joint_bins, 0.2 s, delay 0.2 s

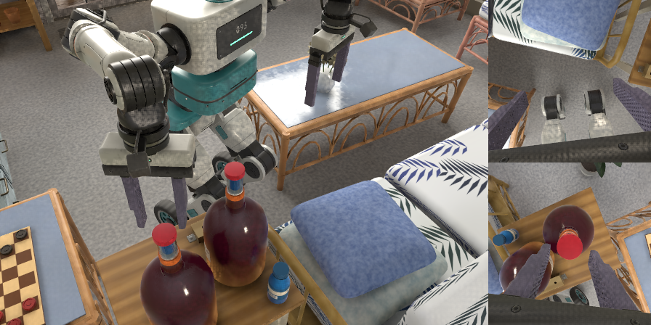R joints -27 133 17 50 -54 97 -146, 450 -590 998, 5 -7 -100, -80 -60 0, 58. L joints 121 5 -94 73 -61 98 -111, 440 -21 950, 0 0 -100, 0 -100 0, 128. Torso joints 176. Base. Camera 801 -813 1539, -43 55 -72, 78 62 1

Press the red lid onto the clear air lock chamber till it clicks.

154 124 122 165 126 129 151 195 128 128 128 127 128 128 128 255 128 128 128 128
